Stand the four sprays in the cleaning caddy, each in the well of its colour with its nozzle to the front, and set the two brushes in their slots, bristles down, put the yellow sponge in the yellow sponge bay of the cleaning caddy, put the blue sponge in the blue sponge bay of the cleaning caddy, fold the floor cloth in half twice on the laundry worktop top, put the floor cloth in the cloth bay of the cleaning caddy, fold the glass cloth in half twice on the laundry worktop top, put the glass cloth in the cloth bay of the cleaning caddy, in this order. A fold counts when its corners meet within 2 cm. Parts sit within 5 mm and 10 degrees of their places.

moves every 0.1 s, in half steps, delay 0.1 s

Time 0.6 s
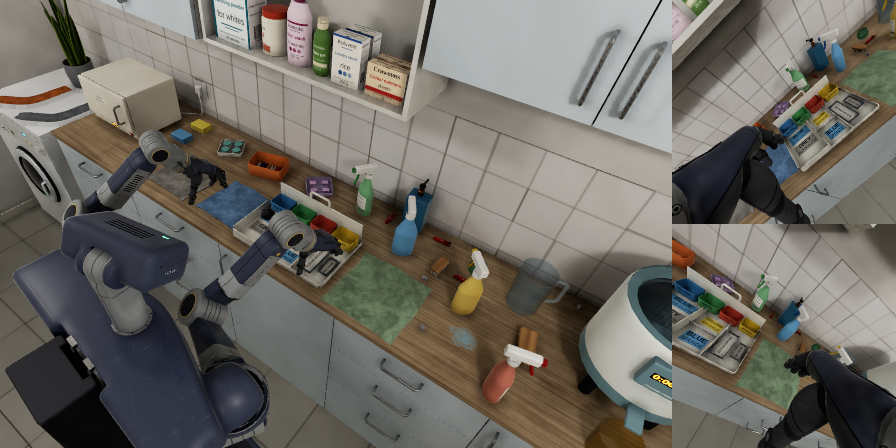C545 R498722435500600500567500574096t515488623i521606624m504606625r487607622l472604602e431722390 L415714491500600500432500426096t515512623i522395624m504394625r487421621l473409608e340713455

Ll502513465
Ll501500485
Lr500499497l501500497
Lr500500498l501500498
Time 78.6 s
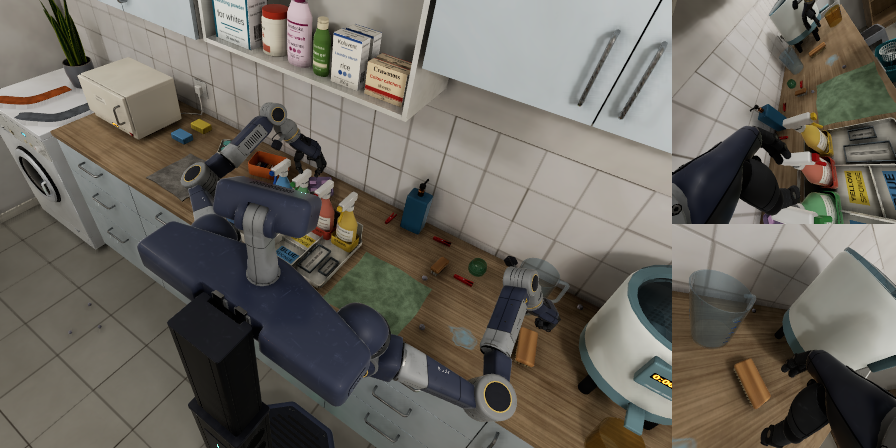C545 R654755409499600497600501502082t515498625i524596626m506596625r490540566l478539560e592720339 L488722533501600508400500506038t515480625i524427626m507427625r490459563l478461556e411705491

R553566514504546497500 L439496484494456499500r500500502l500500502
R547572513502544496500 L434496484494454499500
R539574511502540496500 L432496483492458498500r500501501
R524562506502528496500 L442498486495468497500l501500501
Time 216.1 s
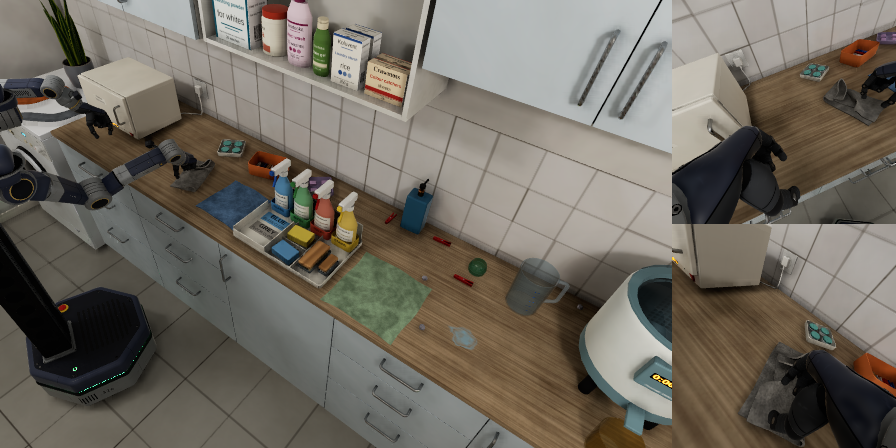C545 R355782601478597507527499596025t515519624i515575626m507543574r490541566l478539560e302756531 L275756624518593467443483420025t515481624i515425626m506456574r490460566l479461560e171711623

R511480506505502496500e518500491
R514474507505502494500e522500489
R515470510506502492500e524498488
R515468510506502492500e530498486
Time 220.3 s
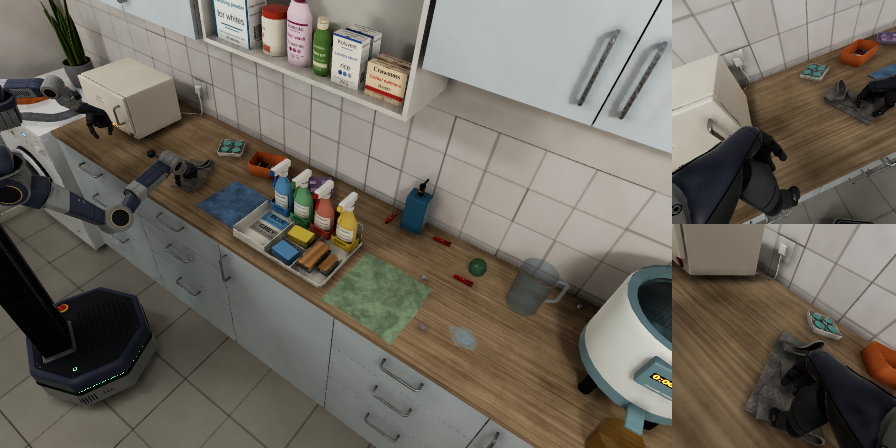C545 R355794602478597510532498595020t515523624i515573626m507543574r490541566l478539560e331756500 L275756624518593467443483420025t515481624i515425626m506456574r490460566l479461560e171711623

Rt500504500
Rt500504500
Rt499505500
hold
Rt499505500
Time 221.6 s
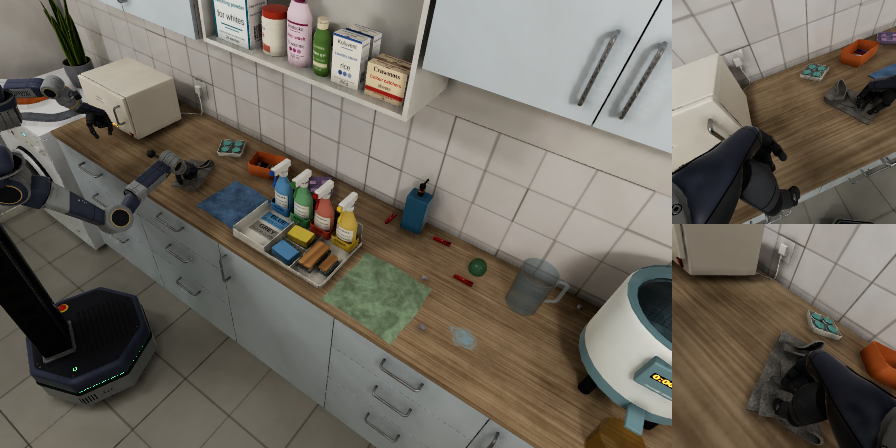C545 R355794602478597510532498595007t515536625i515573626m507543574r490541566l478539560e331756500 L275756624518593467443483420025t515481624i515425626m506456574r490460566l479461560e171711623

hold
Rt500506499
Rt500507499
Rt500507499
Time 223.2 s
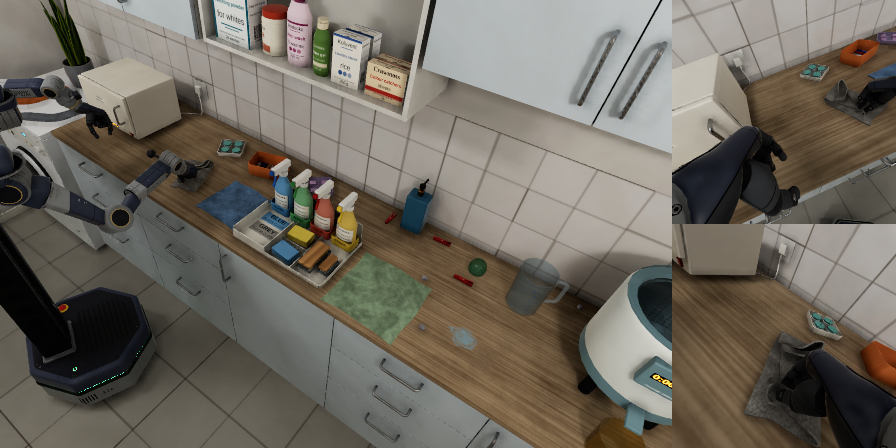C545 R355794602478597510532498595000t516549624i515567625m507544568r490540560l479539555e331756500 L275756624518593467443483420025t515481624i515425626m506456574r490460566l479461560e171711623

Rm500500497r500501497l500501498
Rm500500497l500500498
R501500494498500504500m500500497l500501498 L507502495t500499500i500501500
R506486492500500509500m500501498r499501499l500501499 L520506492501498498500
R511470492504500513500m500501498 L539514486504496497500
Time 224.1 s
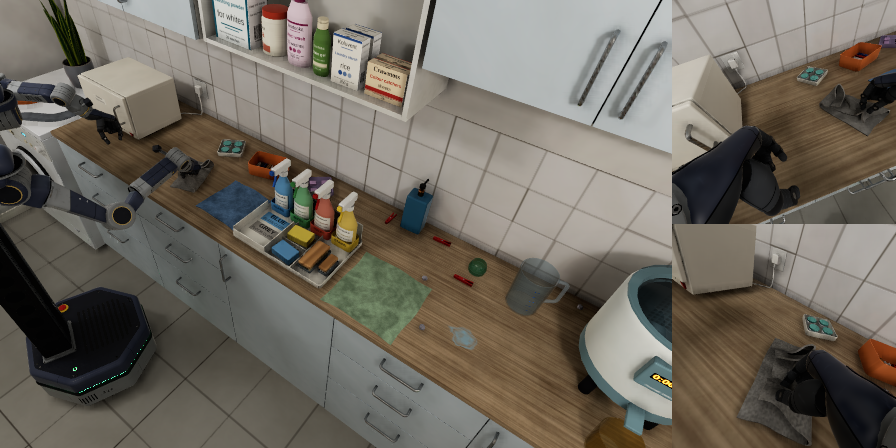C545 R358786600465593513532499595000t516549624i515566625m507545563r490542556l478541551e333753501 L288760621522593470446486417024t515480624i515426626m506456574r490460566l479461560e186715634

R551474484508500524500 L580530472505490496500
R557480482508500524500t500512495 L580530472505490496500
R558484483508500524500 L576530475505492496500
R554486483509500523500 L574530475505492496500
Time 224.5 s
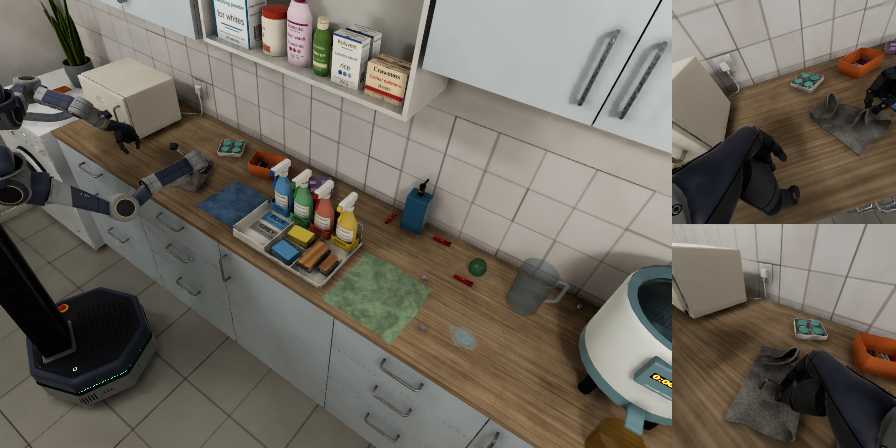C545 R369780598449584518532500595000t516548624i515565625m507545563r490542556l478541551e338745505 L306767616526593474451490413024t515480624i515426626m506456574r490460566l479461560e210721643

R541488486507500517500 L574530475505490496500e598526499
R524492488504502509500 L562524481505492496500e582518493
L531512489
R497498494500500500500 L505502494501498498500
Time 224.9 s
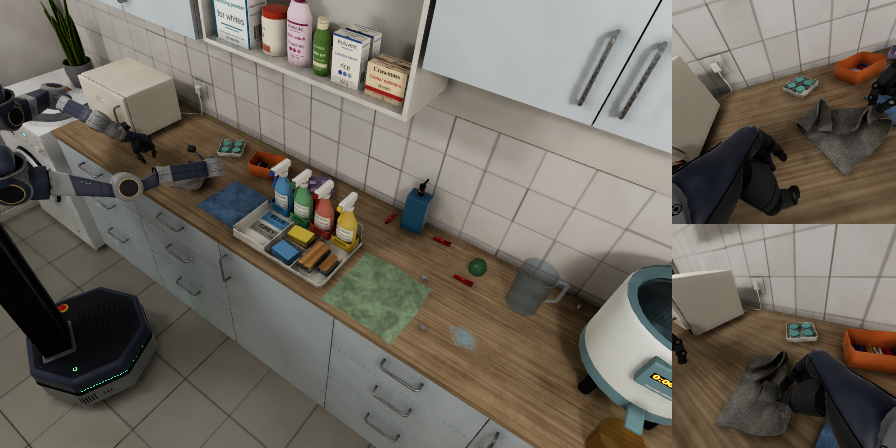C545 R378778596438576522532499595000t516548624i515565625m507545563r490542556l478541551e341731514 L321774611530593478456493410024t515480624i515426626m506456575r490460566l479461560e230727642

hold
hold
hold
hold
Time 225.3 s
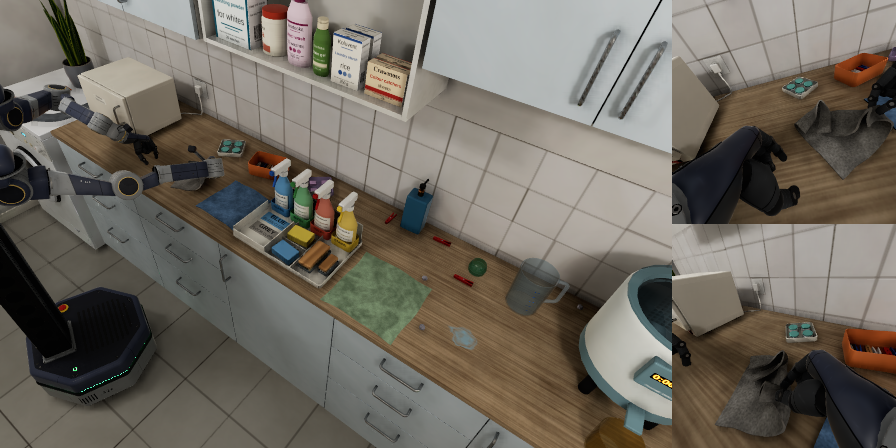C545 R378777596438575522533499595000t516548624i515565625m507545563r490542556l478541551e341730514 L323774611531593480457495410024t515480624i515426626m506456574r490460566l479461560e231727642

R497498494
R495498493
hold
hold
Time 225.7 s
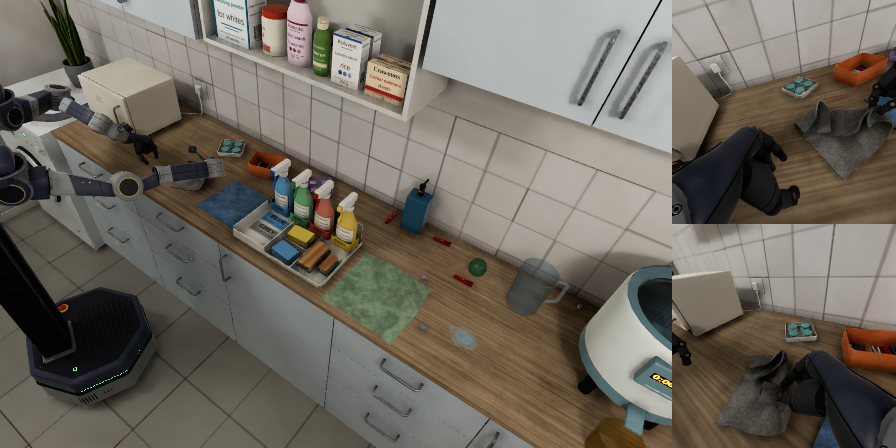C545 R378778595438575522533499595000t516548624i515565625m507545563r490542556l478541551e341731513 L323775611531593480457495410024t515480624i515426626m506456575r490460566l479461560e231727642

R495498497
hold
R493496496498500495500 L499506493499496497500
R488494498495500488500 L500514487498490495500
R482492500493500478500 L500522487497492496500
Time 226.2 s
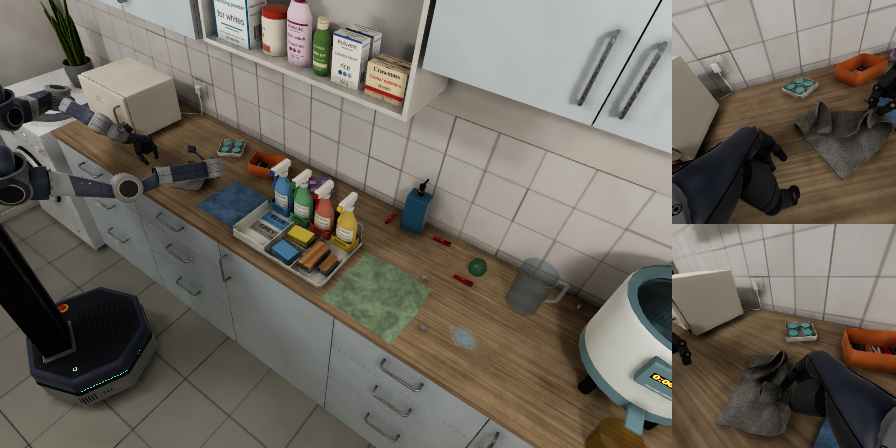C545 R378777595439577522533499595000t516548624i515565625m507545563r490542556l478541551e341733512 L323775611532592480458495409024t515480624i515426626m506456575r490460566l479461560e231728642

R479490501492500473500 L497528492498496499500
R478490500492500476500 L497526496
R481492501494500481500 L496520498e502506496
R488496501497500489500 L497518496e501502498
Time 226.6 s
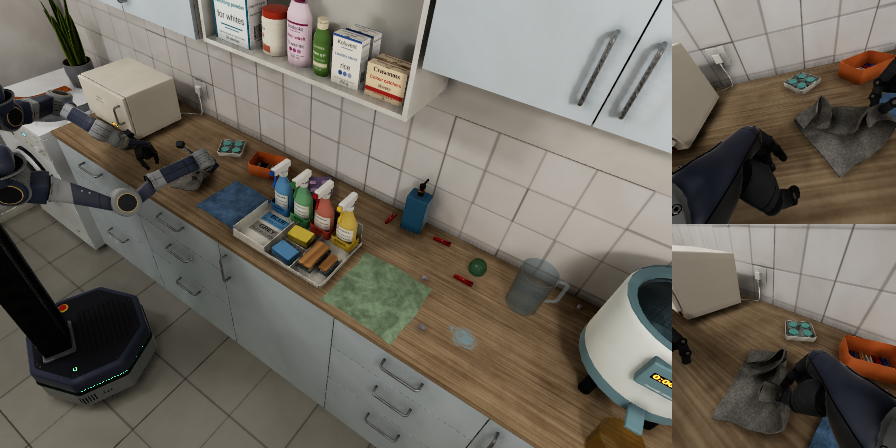C545 R375777596452586517533499595000t516548624i515565625m507545563r490542556l478541551e340742505 L324780609535592480462494408024t515480624i515426626m506456574r490460566l479461560e232733640

L499514497e501504498
L499508497
hold
hold
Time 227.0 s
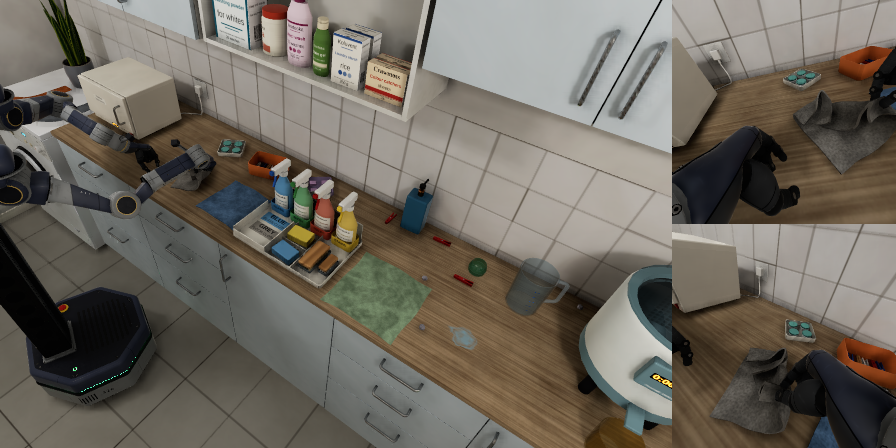C545 R374776596458589515533499594000t516548624i515565625m507545563r490542556l478541551e340743504 L323784609534592480462494408024t515480624i515426626m506456574r490460566l479461560e232734640

hold
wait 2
R500498500
hold
hold
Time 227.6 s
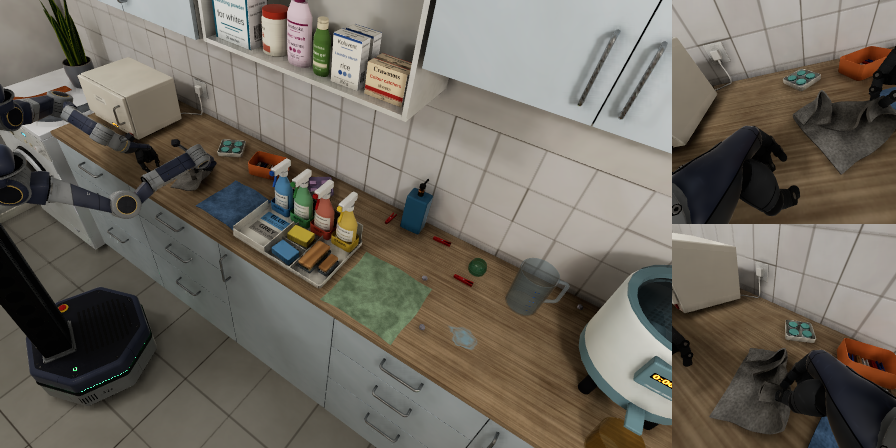C545 R374776596458589515533499595000t516548624i515565625m507545563r490542556l478541551e340743504 L323784609534592480462494408024t515480624i515426626m506456574r490460566l479461560e232734640

hold
Lt500495500i500506500
hold
Li500506500
Lt500496500i500506500
Lt500496500i500506500
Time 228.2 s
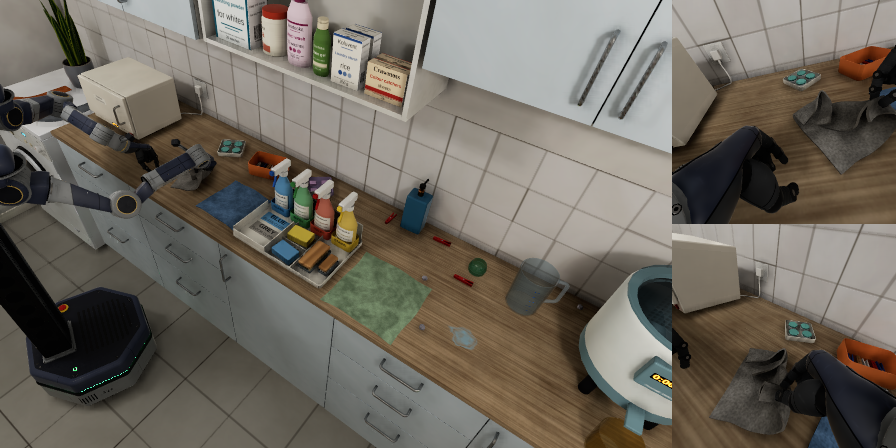C545 R374776596458589515533499595000t516548624i515565625m507545563r490542556l478541551e340743504 L323784609534592480462494408017t515476624i515432626m506456574r490460566l479461560e232734640

Lt500496500i500506500
Lt500496500i500507500
Lt500496500i501507500
Lt500496500i501507500
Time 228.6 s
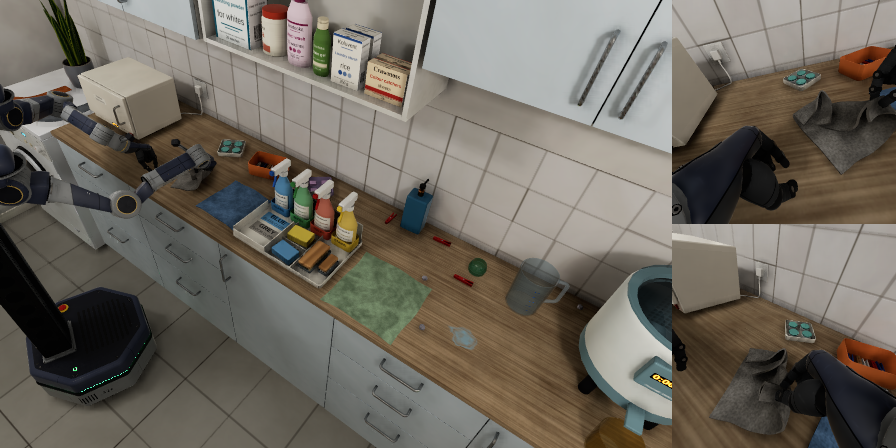C545 R374776596458589515533499595000t516548624i515565625m507545563r490542556l478541551e340743504 L323784609534592480462494408009t515472624i515439626m506456575r490460566l479461560e232734640

Lt500495500i501507500
Lt500495500i501506499
Lt499495500
Lt499495500
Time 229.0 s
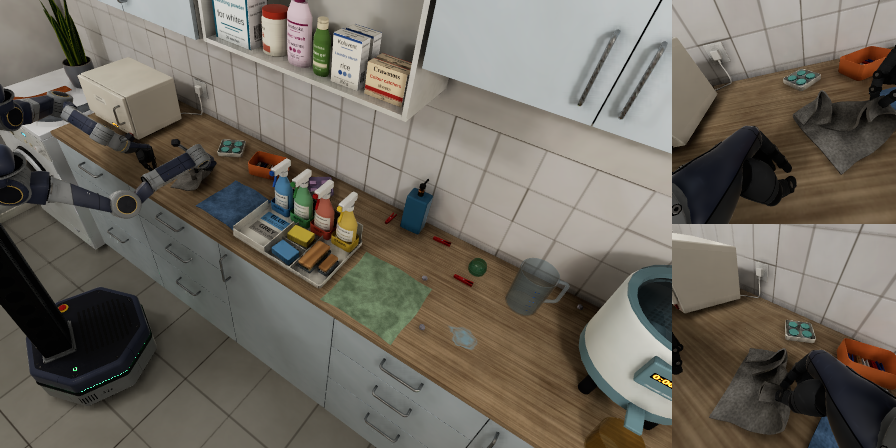C545 R374776596458589515533499595000t516548624i515565625m507545563r490542556l478541551e340743504 L323784609534592480462494408000t515466625i517447626m506456575r490460566l479461560e232734640

Lt500495500
Lt500495500
hold
Lt500495498i500505499m500500499r500500499l500500499
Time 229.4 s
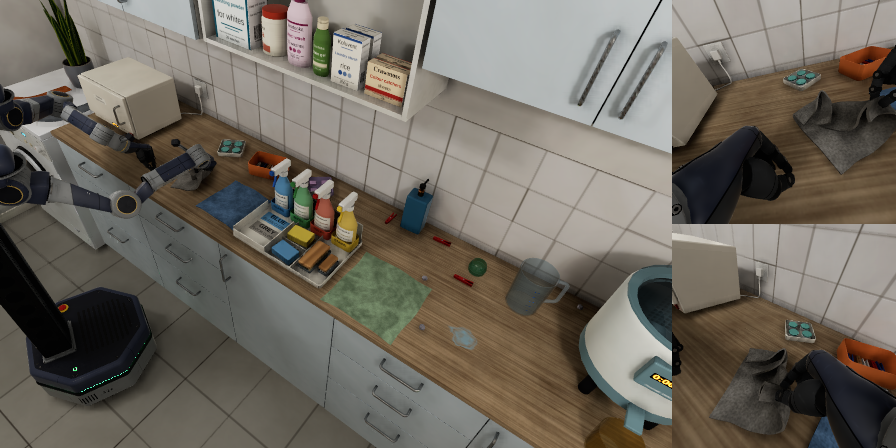C545 R374776596458589515533499595000t516548624i515565625m507545563r490542556l478541551e340743504 L323784609534592480462494408000t515462625i517449625m506456575r490460566l479461560e232734640

Lt501493498i501507498m500500497r500500497l500500497
Lt501495498i501506498
Lm500500497r500500497
Lm500500497r500499498l501499498
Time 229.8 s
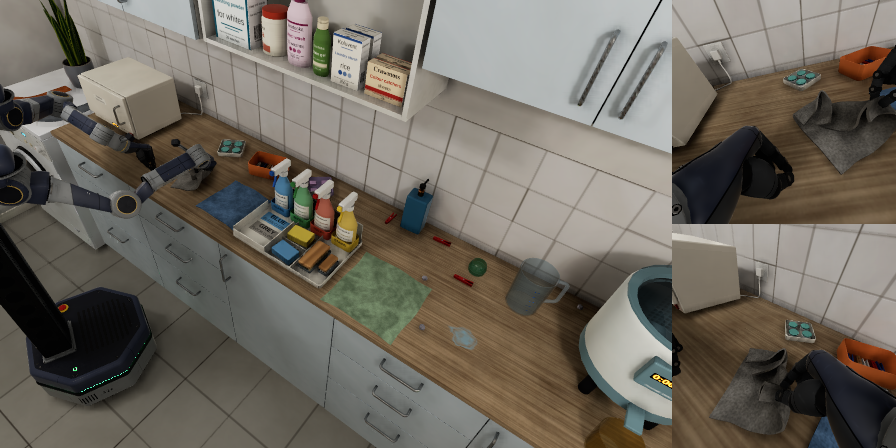C545 R374776596458589515533499595000t516548624i515565625m507545563r490542556l478541551e340743504 L323784609534592480462494408000t515460625i517449625m506456572r490460564l479461557e232734640

Lt501496499i500503499
Lt500504500i499494501m500501500r500500501l500500501
Lt500515500i498483501m500500504
Lt500520500i498478500m500500505r499501504l500501503
Lt500516500i499483499r499500502l500500502
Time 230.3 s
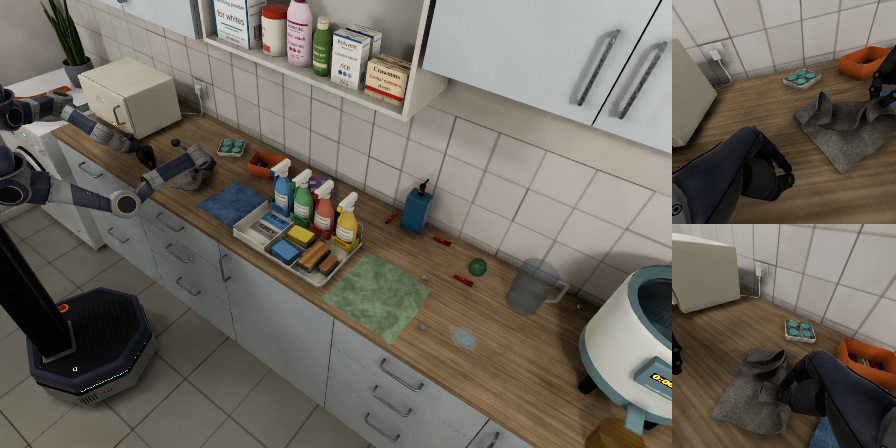C545 R374776596458589515533499595000t516548624i515565625m507545563r490542556l478541551e340743504 L323784609534592480462494408000t515464624i516444626m507457571r491460563l479461557e232734640

Lr500500502
Lr500500501l500500501
hold
hold
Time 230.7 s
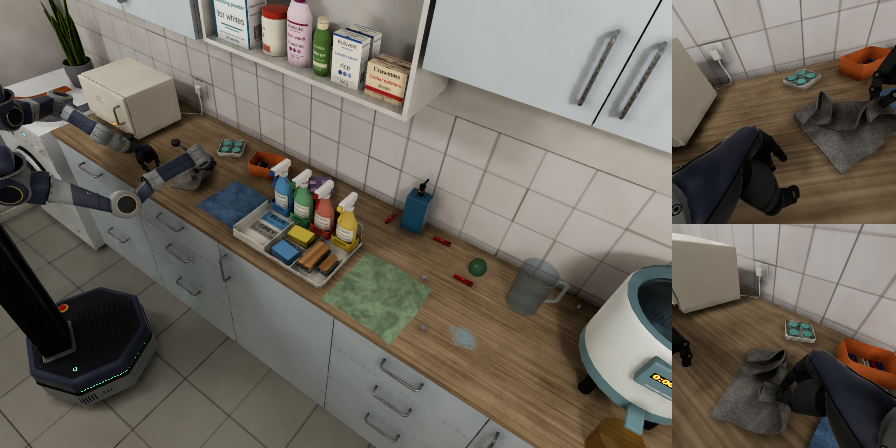C545 R374776596458589515533499595000t516548624i515565625m507545563r490542556l478541551e340743504 L323784609534592480462494408023t515480624i515427625m507456574r490460566l478461559e232734640

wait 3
L504500497501498498500
L522502493501496498500
L540504489503494499500
L552504487505490498500
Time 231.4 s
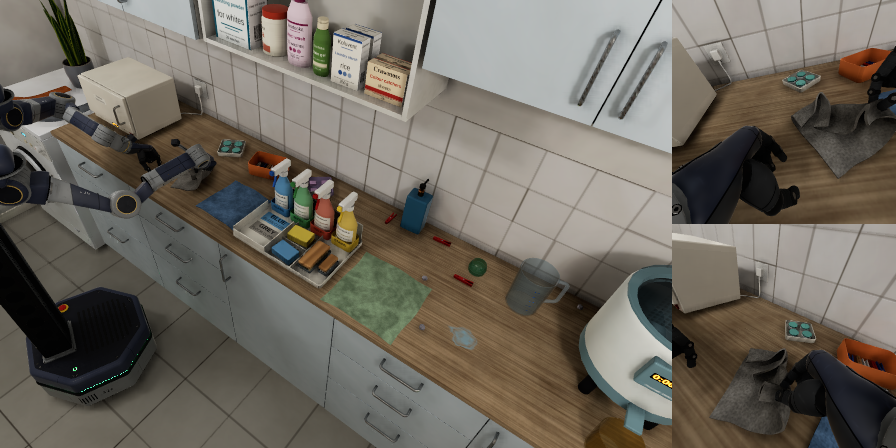C545 R374776596458589515533499595000t516548624i515565625m507545563r490542556l478541551e340743504 L327784608536591481464495407023t515480624i515427625m507456574r490460566l478461559e234734639

L560504484505488498500e575508478
L563506483504488497500e576502475
L562506485505488496500
L559506486505488496500
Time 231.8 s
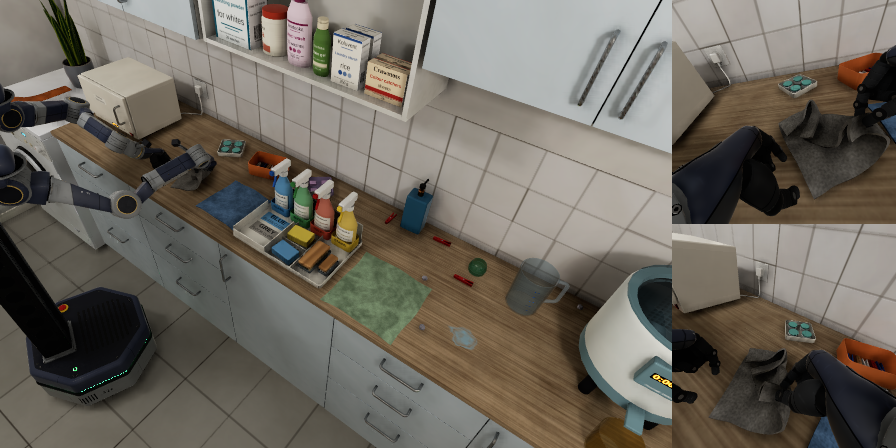C545 R374776596458589515533499595000t516548624i515565625m507545563r490542556l478541551e340743504 L341786605538592487472498404023t515480624i515427625m507456574r490460566l478461559e250736634

L549512487504490497500
L531524492503494499500
L513532496e515510485
L501530498e505508491
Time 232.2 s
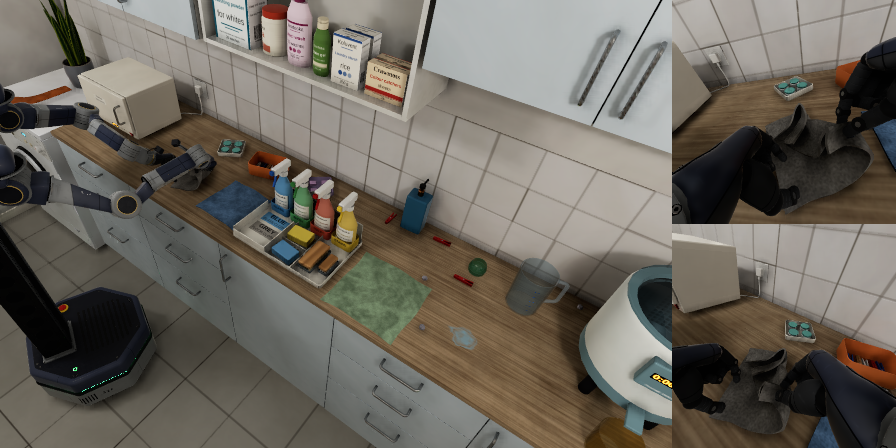C545 R374776596458589515533499595000t516548624i515565625m507545563r490542556l478541551e340743504 L350790603540591492478501402023t515480624i515427625m507456574r490460566l478461559e261738628

L496524498501500498500e501508494
L496520498
L498516499
hold
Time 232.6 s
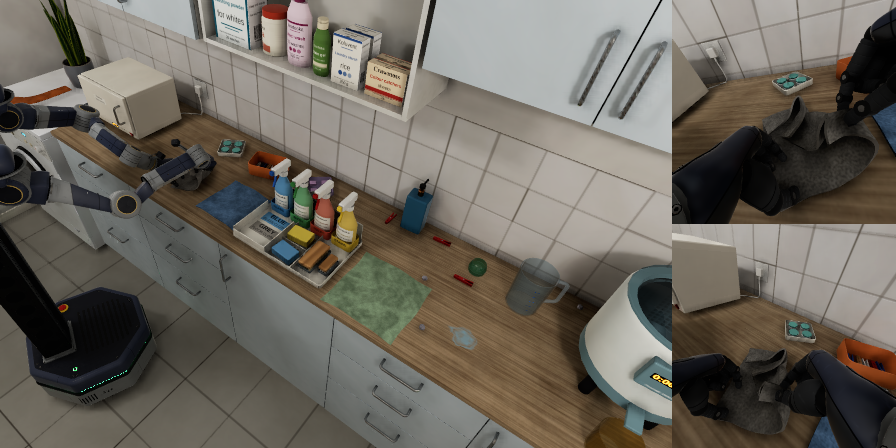C545 R374776596458589515533499595000t516548624i515565625m507545563r490542556l478541551e340743504 L350795603540591492478501402023t515480624i515427625m507456574r490460566l478461559e261740626

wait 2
Lt500498500
Lt500494500i500504500
R499498497499500497500
hold
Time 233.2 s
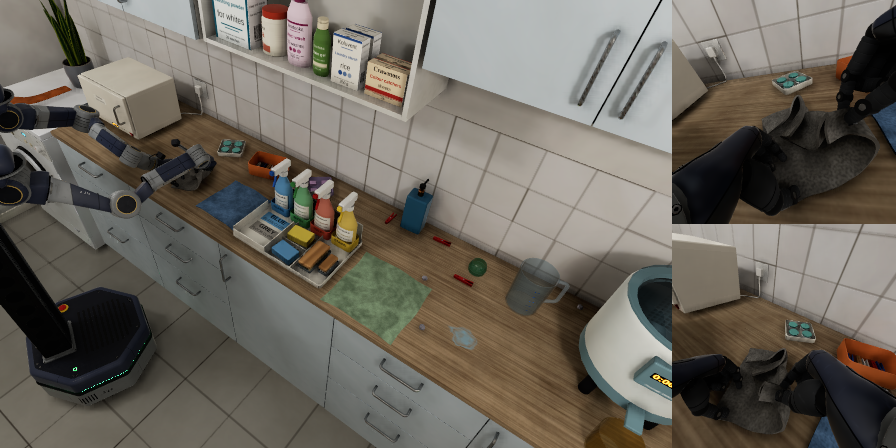C545 R374776596458589515533499595000t516548624i515565625m507545563r490542556l478541551e340743504 L350796603541591492478501402022t516479624i515427625m507456574r490460566l478461559e261740626

R498498499500500500500 Lt499495500i500504500
Li500504500
Lt499495500i500504500
Lt499495500i500504500
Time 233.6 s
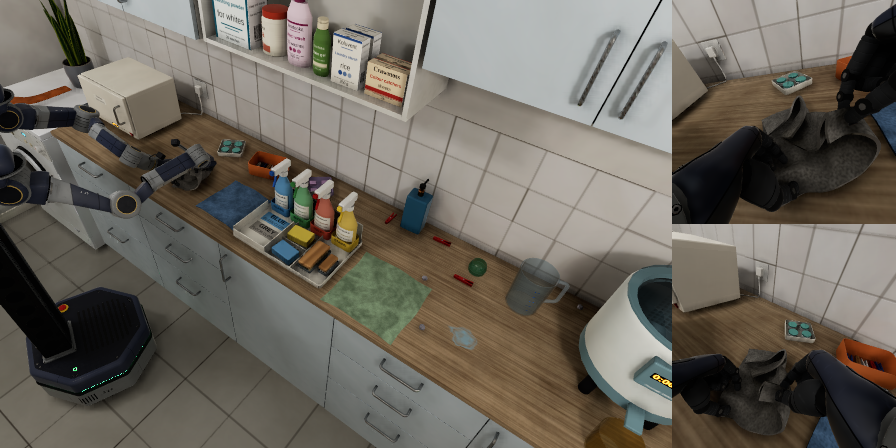C545 R374776596459590515533499595000t516548624i515565625m507545563r490542556l478541551e340742504 L350796603541591492478501402015t516474625i515431625m507456574r490460566l478461559e261740626

Lt499495500i500504500
Lt498495500i500505500
Lt498494499i500505500
Lt498494499i500505500
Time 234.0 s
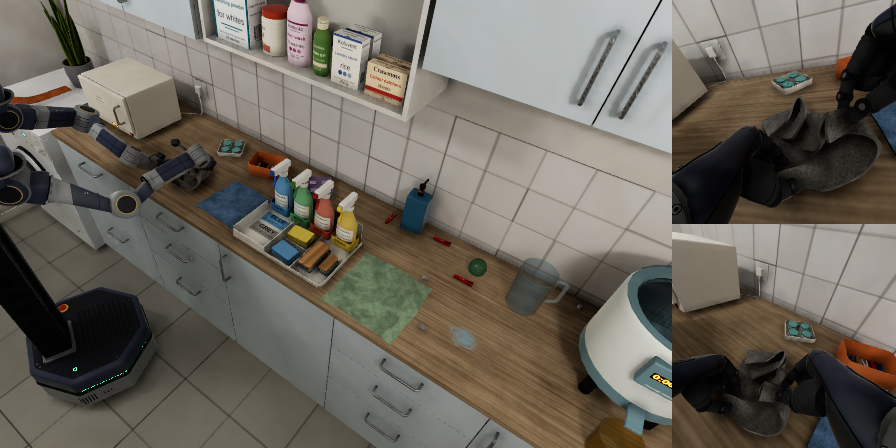C545 R374776596458590515533499595000t516548624i515565625m507545563r490542556l478541551e340742504 L350796603541591492478501402009t517470625i516435626m507456574r490460566l478461559e261740626

Lt498494500i500505500
Li501506500
Lt499496500i501506500
Lt499494500i501506500
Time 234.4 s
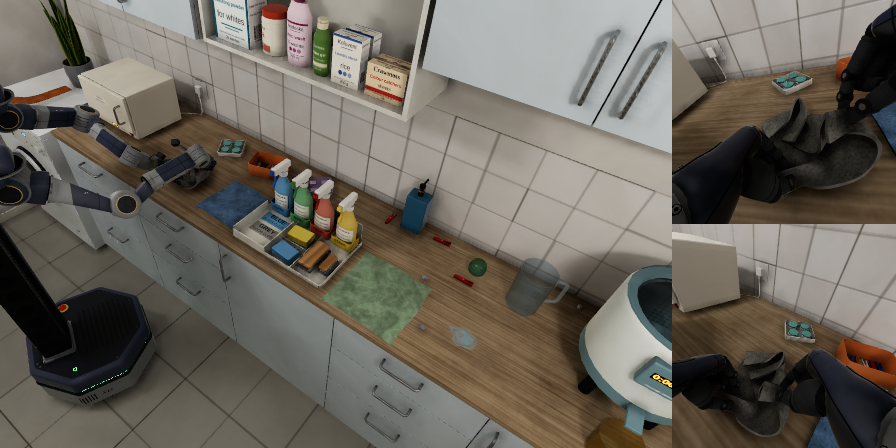C545 R374776596458590515533499595000t516548624i515565625m507545563r490542556l478541551e340742504 L350796603541591492478501402001t516465625i516441626m507456574r490460566l478461559e261740626

R498500499 Lt499493499i501507499
Lt499493499i501507499
Lt498496499
Lt499491497i501508497m500500499
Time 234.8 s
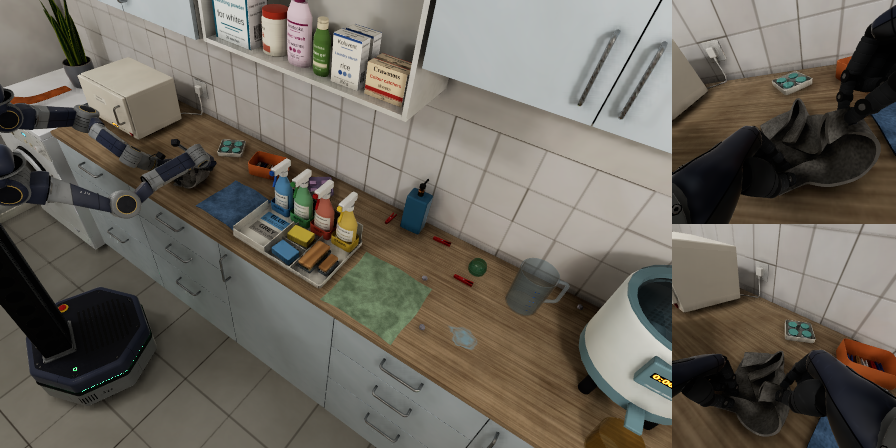C545 R374776596459590515533499595000t516548624i515565625m507545563r490542556l478541551e340742504 L350796603541591492478501402000t517463626i516444627m507456574r490460566l478461559e261740626

Lt500485495i502513495m500500497r500499498l501499498
Lt500481494i503517494r500500497
Lt500482494m500500497l501499497
Li502517494m500500497r500500497
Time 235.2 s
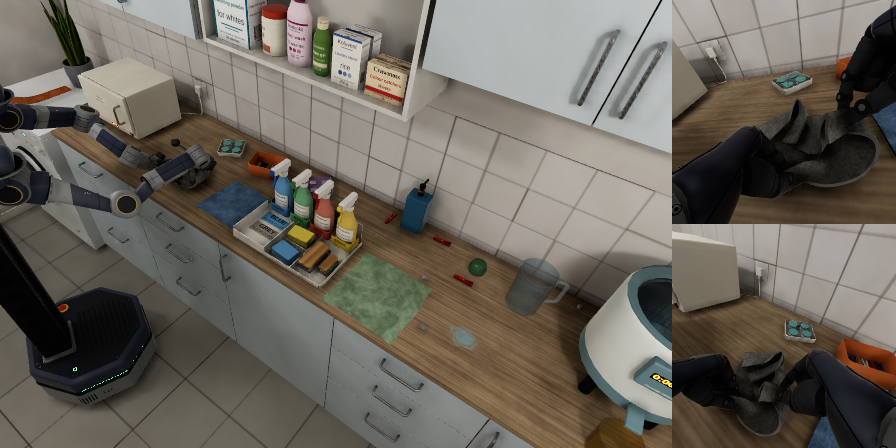C545 R374776596458590515533499595000t516548624i515565625m507545563r490542556l478541551e340742504 L350796603541591492478501402000t517462625i517445626m507456572r490459564l479460558e261740626

Lm500500497r500500497l500500498
Lm500500497l500500498
Lm500500497r500500497l500500498
Lm500500497l500499498
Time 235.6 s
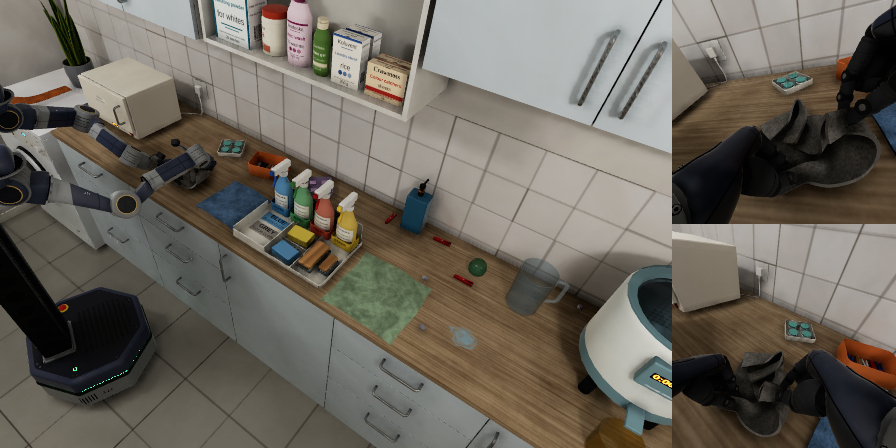C545 R374776596458590515533499595000t516548624i515565625m507545563r490542556l478541551e340742504 L350796603541591492478501402000t518462626i518446627m507456569r490460561l479460555e261740626

Lm500500497r500499497l500499498
Lm500500497l500499498
R498494499500502500500 L496494503499502502500r500499498l500499498
R497488501500504500500e505494494 L492484507501504503500m500499498r500499498l500499498
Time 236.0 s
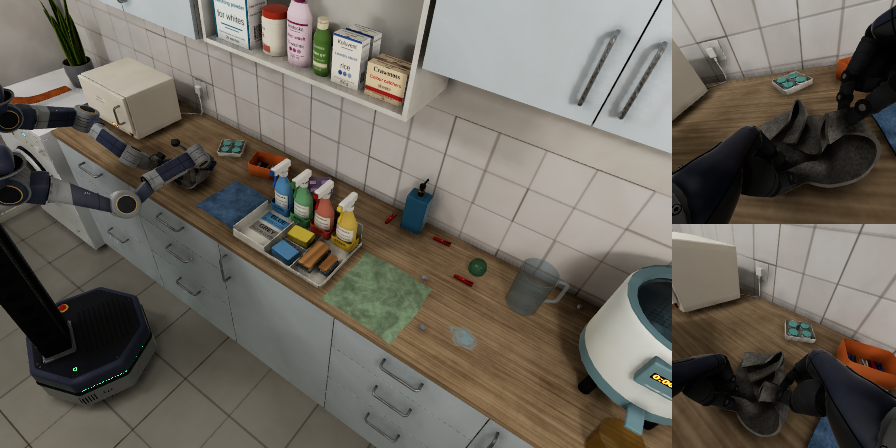C545 R374776596458590515533499594000t516548624i515565625m507545563r490542556l478541551e340742504 L350795603541591492478501402000t518462626i518446627m507456564r490459558l478459552e261740626

R495480502499506497500 L490472511502508501500
R495474502499508497500 L489464512502508501500r500499499
R495472504499510497500 L488460514501508503500r499498499e487474520
R495472506499508497500 L488460514501510503500e486472522
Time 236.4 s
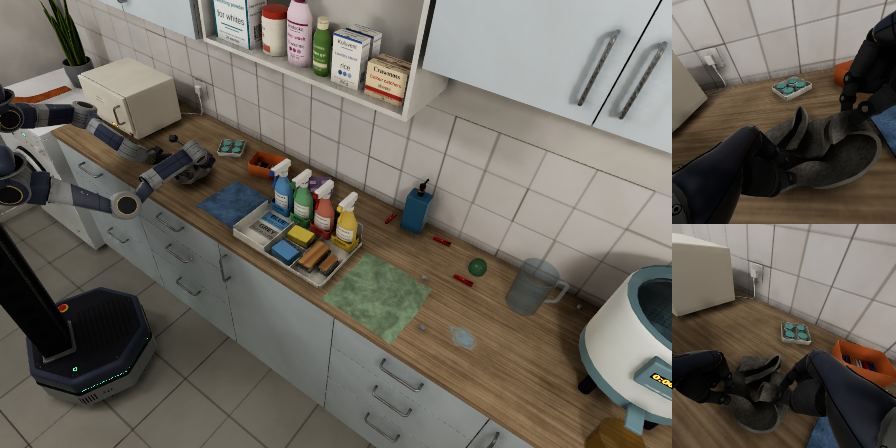C545 R374772597460590517538499593000t516548624i515565625m507545563r490542556l478541551e341742502 L348790606539592491473502404000t518462626i518446627m507455563r490458556l478458551e258738629

R496472507499508497500 L488462514499510502500e483476520
R496472507499508497500 L489460517499510502500
R495470509499508497500 L490458519501510503500
R494470511499508497500 L488458519501508503500
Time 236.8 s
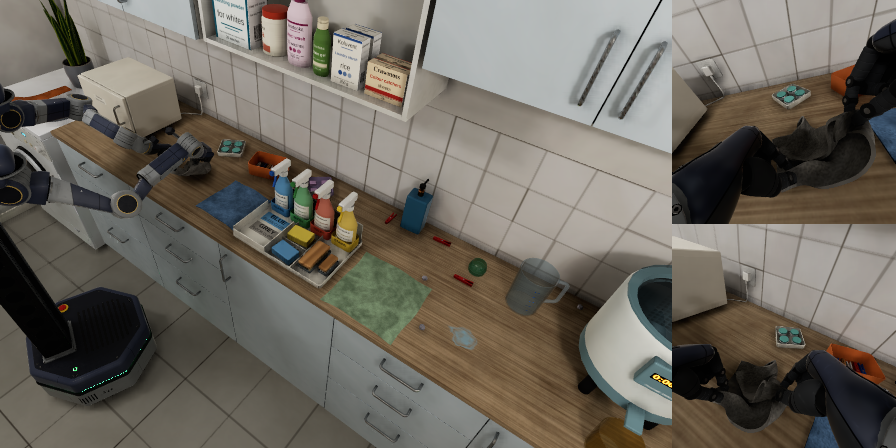C545 R373766599463591518544499590000t516548624i515565625m507545563r490542556l478541551e341741502 L346781610536592488465501406000t518462626i518446627m507455563r489457555l478458551e254732634

R495470513498506499500 L489456521501508503500
R495470513500506500500 L490456524503508504500e482470518
R495468513501506498500 L492454528504508502500e482466518
R497468514499504497500 L491454529501508503500e480466517
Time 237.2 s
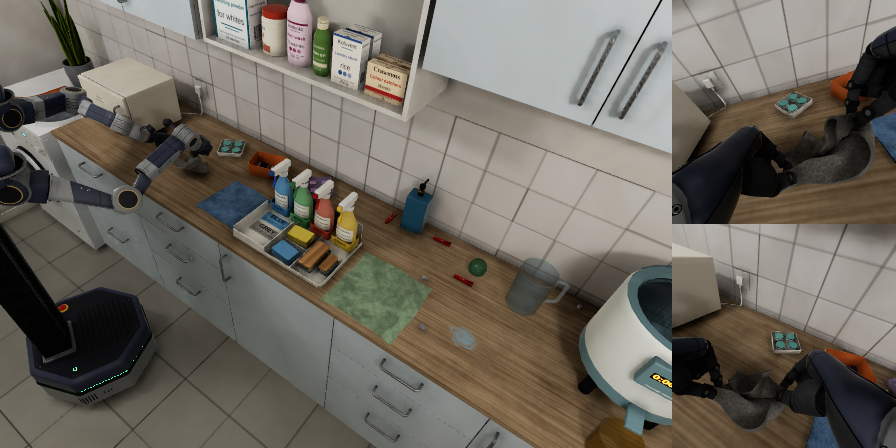C545 R373759602465592520548499588000t516548624i515565625m507545563r490542556l478541551e342738504 L344771615533593487460502408000t518462626i518446627m507455563r489457555l478458551e250727638

R496468516498504499500 L489454530501508503500
R494470515500506500500 L490454531501508503500
R495468513501506498500 L491454529501508503500
R495468513501504498500 L491452529503508504500
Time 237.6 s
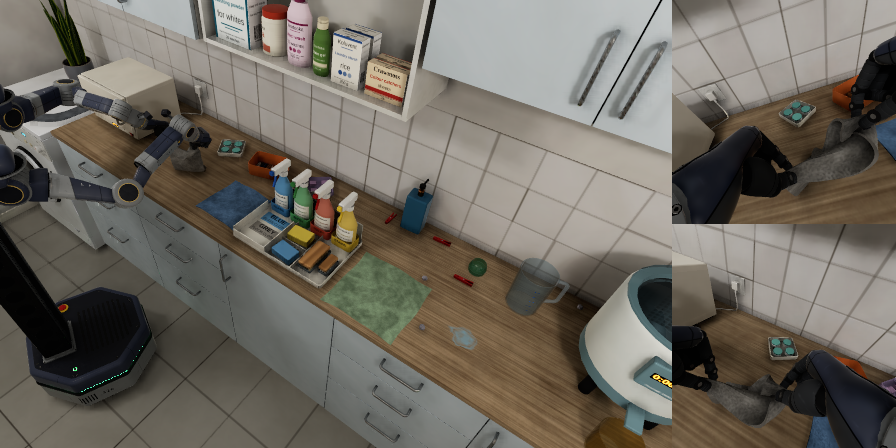C545 R372753606467592521552499586000t516548624i515565625m507545563r490542556l478541551e343734507 L342762622531594485454501411000t518462626i518446627m507455563r489457555l478458551e245720641

R497468514500504500500 L491452529503508504500e481468510
R497470514500506500500 L490454531501508503500e482466509
R496468516499506497500 L490454531501508503500
R494470515499506497500 L489454530504508502500
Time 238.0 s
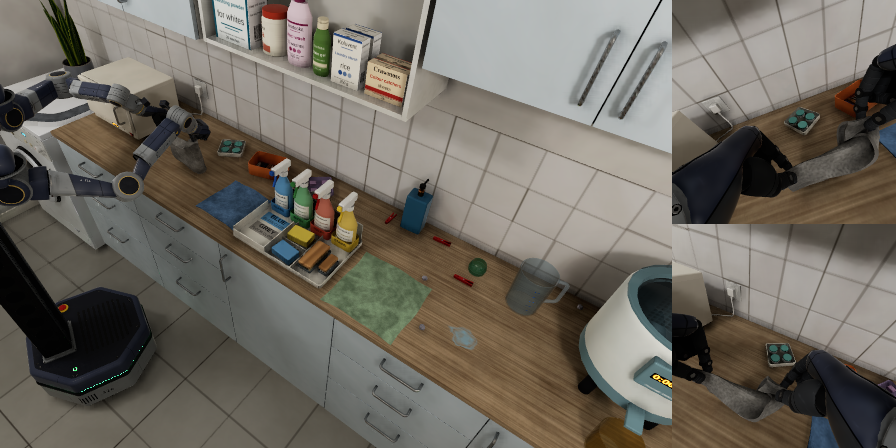C545 R372746610468592522555499584000t516548624i515565625m507545563r490542556l478541551e343730511 L340752629527595485449501414000t518462626i518446627m507455563r489457555l478458551e240714644

R495470513 L490452528504508502500
R496472512500504500500 L491452529501508503500
R498474508500506500500 L493460526501508503500
R499480506 L493468521501506503500
